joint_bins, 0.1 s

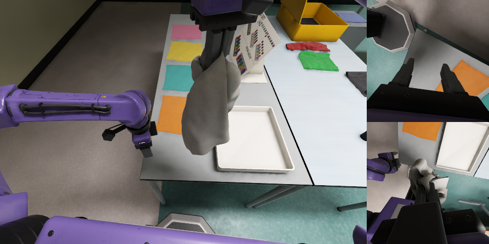R joints 131 19 91 82 0 -138 97, 415 -26 491, 0 0 -100, 42 -91 0, 9. L joints 111 54 65 131 -58 -91 30, 376 162 166, 0 0 -100, 94 33 0, 61. Torso joints 717. Base. Head 6 54. Camera 123 8 683, 58 6 -81, 10 -100 0

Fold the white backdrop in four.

128 128 128 128 128 128 128 13 128 128 128 128 128 128 128 165 128 128 128 121 128 128
